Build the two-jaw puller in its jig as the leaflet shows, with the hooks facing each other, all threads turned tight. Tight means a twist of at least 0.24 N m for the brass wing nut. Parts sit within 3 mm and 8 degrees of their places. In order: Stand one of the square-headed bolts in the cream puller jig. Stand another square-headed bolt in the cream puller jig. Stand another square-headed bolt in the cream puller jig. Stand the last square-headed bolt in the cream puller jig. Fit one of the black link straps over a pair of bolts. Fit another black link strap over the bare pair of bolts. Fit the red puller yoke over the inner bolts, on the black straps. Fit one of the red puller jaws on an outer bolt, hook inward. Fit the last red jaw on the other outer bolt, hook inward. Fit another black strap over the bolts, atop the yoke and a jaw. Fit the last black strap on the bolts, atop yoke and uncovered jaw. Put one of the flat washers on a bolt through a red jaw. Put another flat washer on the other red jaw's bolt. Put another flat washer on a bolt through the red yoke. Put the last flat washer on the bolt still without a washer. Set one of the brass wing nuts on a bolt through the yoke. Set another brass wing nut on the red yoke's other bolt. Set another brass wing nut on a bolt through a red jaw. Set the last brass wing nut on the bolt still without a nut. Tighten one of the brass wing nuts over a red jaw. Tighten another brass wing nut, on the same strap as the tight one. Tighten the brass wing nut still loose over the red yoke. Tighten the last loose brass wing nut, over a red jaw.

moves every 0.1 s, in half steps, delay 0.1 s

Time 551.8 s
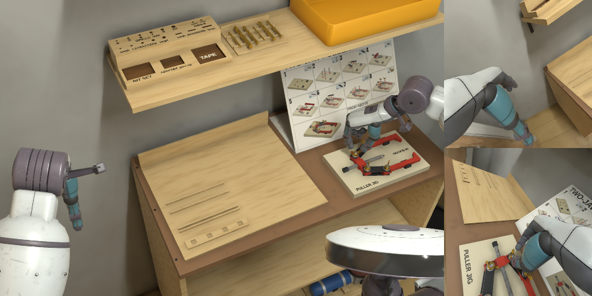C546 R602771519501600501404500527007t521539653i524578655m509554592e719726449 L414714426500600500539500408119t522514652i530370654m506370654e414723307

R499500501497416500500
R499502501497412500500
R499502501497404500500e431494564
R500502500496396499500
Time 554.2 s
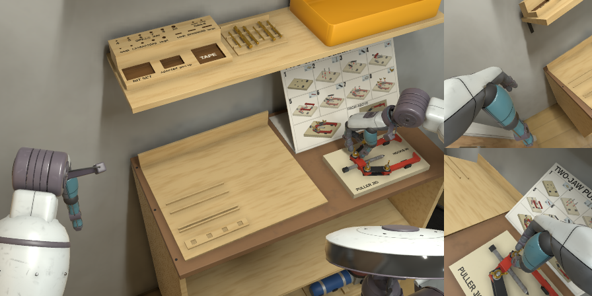C546 R602776519500600499445501583007t521538653i523577655m509554592e721727446 L414714426500600500539500408119t522514652i530370654m506370654e414723307

R499500499503580500500
R497498500501586499500e460480542
R497498500500590497500i500499499
R497498500501596496500t502502500e427466565
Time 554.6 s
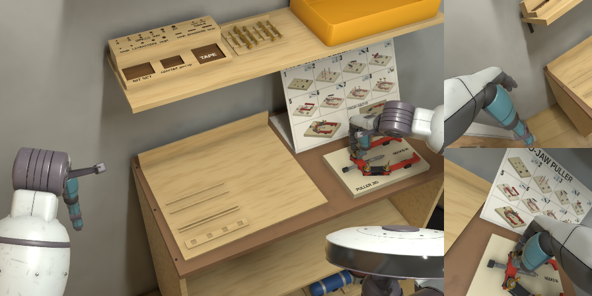C546 R602776519498600499506501600006t521539653i524576655m509554592e714724454 L414714426500600500539500408119t522514652i530370654m506370654e414723307

R497500500501604496500
R499498501501608496500
R499500501500604494500e397472569
R497498503500572494500i499500500e424468545
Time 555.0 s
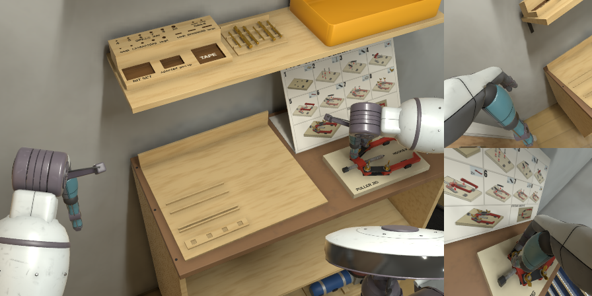C546 R602776519498600500567502574006t521539654i524576654m509554592e696718468 L414714426500600500539500408119t522514652i530370654m506370654e414723307

R497498500500530494500i499501500
R500498500i500501500
hold
Rt501501499
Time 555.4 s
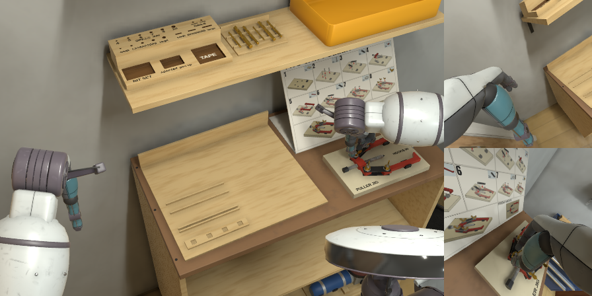C546 R602775519500600500576500565006t522539654i524577654m509554592e691716470 L414714426500600500539500408119t522514652i530370654m506370654e414723307

R499496501500488500500
R500492500500472500500
R503484500500462500500
R503478500500458500500t500501500
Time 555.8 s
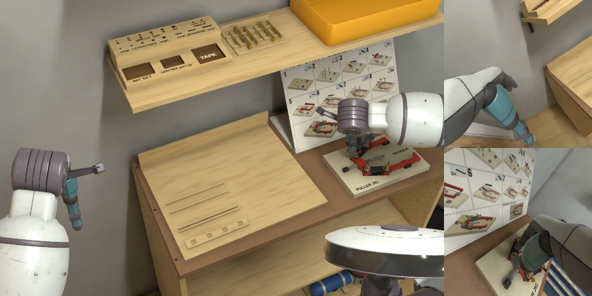C546 R602773519501600500561500579005t523540653i524577654m509554592e695716468 L414714426500600500539500408119t522514652i530370654m506370654e414723307

R500482500500438503500t499499501e557504458
R500492500500412503500e579516440
R501498499500400503500e589530431 Le499504504
R504500499500400503500
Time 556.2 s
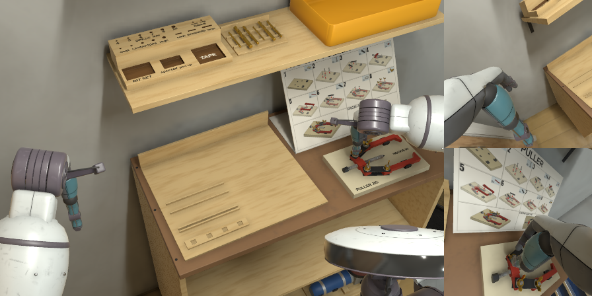C546 R602771519502600500501500600007t522539654i524577654m509554592e709719457 L414714426500600500539500408119t522514652i530370654m506370654e414723307

R503500500499406504500
R501500501500414506500
R501500501500418506500e536518460
R501500501499420504500
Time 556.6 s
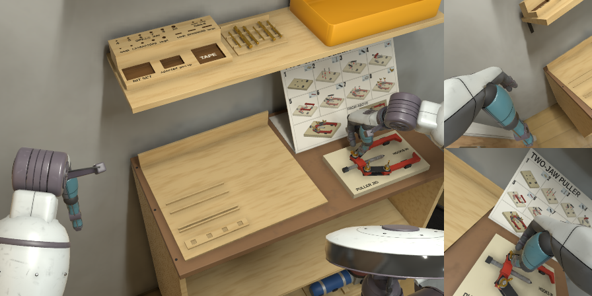C546 R602772519502600500441501581007t522539654i524577654m509554592e720725447 L414714426500600500539500408119t522514652i530370654m506370654e414724308

R501498501499424504500
R501500501499426504500
R501502501497426503500
R499500501497424503500e481496521
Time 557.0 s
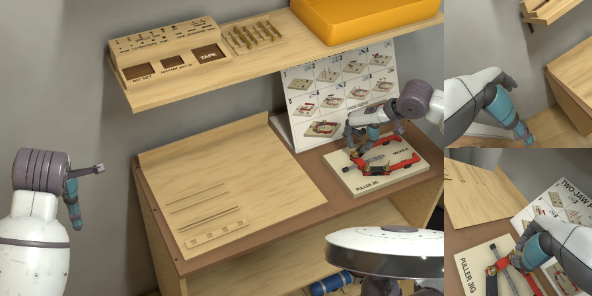C546 R602771519501600501410501543007t522539654i524577654m509554592e720727447 L414714426500600500539500408119t522514652i530370654m506370654e414724308

R499502501497424503500
R499500501496418501500
R500502500497412500500e448500553
R499500501497404500500
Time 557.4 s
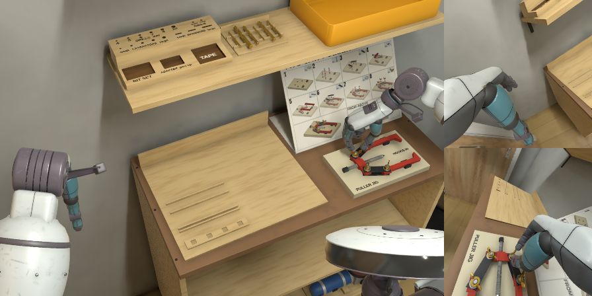C546 R602771519500600501401500483006t522539654i524577654m509554592e712726455 L414714426500600500539500408119t522514652i530370654m506370654e414723308

R497502500496396499500e420492569
R497502500496392499500
R497500500497392497500e403488569
R499508499497418497500
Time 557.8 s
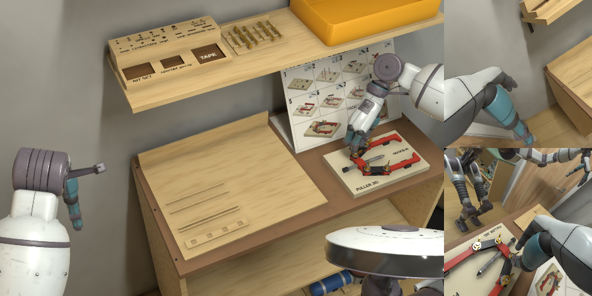C546 R602772519498600501442500419006t522539654i524577654m509554592e695725469 L414714426500600500539500408119t522514652i530370654m506370654e414723308

R499518499497462497500
R501524499
R501516499
R500508500500528497500
